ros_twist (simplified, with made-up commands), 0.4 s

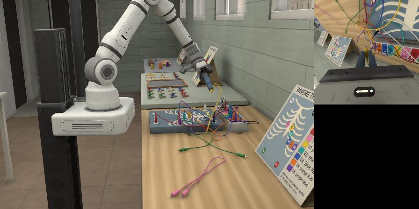R 535 196 995, 36 -58 -73, 10 80 -59, 10. Base. Camera 410 -1461 1312, -8 97 -23, 100 7 -3

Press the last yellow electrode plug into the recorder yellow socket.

twist: {linear: {x: 0.127, y: 0.109, z: -0.021}, angular: {x: 0.69, y: -0.79, z: -0.63}}
gripper: {position: 0.000}
cmd_vel: {linear: {x: 0.000, y: 0.000}, angular: {z: 0.000}}
